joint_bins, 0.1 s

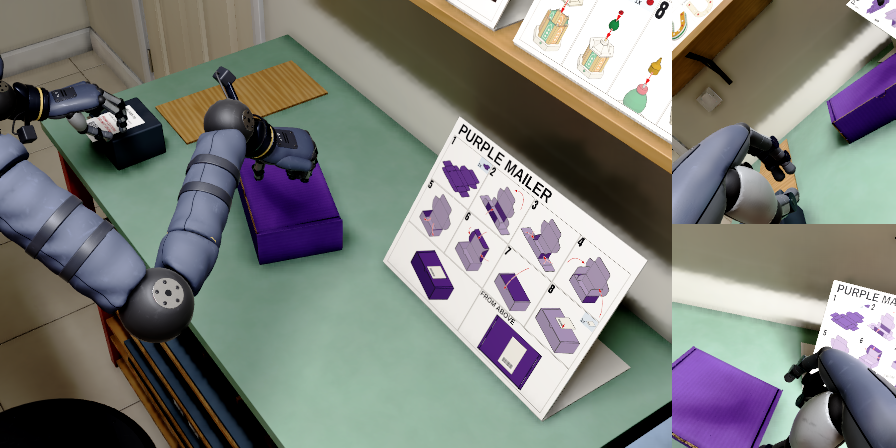R joints 40 41 -49 112 34 -69 70, 555 -125 216, 5 38 -92, 99 -13 0, 51, tips 15 2 125, 15 92 126, 7 44 74, -10 41 66, -21 39 59. L joints 28 63 -99 140 -47 -85 100, 343 204 149, 49 4 -87, -87 2 -49, 14, tips 15 -34 123, 23 -63 124, 6 -63 124, -10 -40 65, -21 -39 59. Torso joints 832. Base. Camera 96 -1261 1182, 33 67 -67, 90 -44 -1

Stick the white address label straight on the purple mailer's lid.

128 128 128 128 128 128 128 136 128 128 128 128 128 128 128 128 128 128 128 128 128 128 128 120 137 124 125 112 127 141 64 128 128 128 128 128 128 128 128 128 128 128 128 128 128 128 128 128 128 128
